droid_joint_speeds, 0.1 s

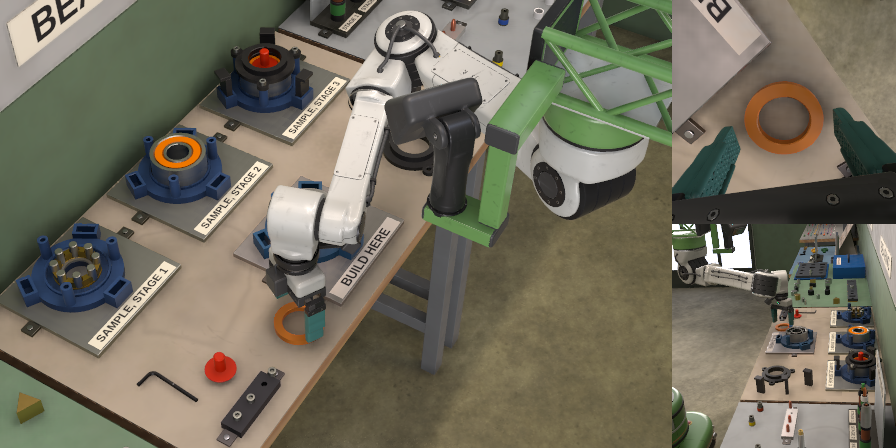R joints 29 87 -109 133 75 -78 45, 675 190 28, 0 0 -100, -88 48 0, 92. Torso joints 407. Base. Camera 91 1066 1364, 35 -59 -73, -86 -51 0

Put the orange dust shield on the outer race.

[-0.01, -0.04, -0.05, -0.03, -0.06, 0.01, 0.00, 0.02, -0.001, 0.000, 0.000, 0.00]
